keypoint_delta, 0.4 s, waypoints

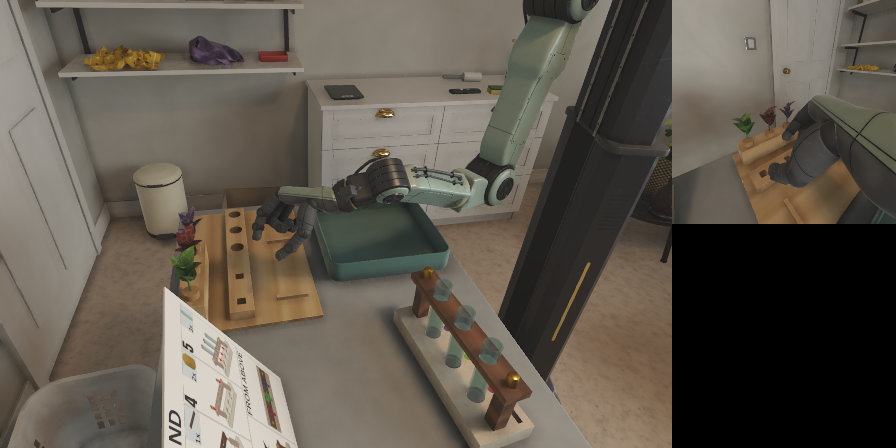R -113 507 680, -53 76 -37, -75 -22 62, 29, tips 20 23 148, 20 89 150, 8 52 89, -13 48 80. Base. Camera 671, 2 56 83, 100 -3 0

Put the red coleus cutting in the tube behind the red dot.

R456553508443465505469475539t499500500i500500500m499500500r500499500 B500500500
